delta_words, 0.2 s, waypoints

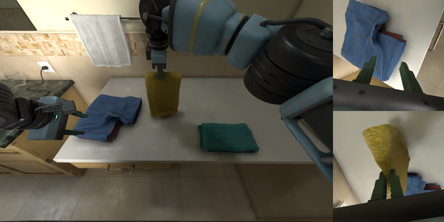R -25 227 434, -1 97 24, 1 24 -97, 9. L -300 312 239, 9 88 47, 0 48 -88, 49. Base. Head 0 46. Camera 1259, 0 72 70, 100 0 0

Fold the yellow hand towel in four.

R down 16 near 17 cw 1 close 4 L right 0
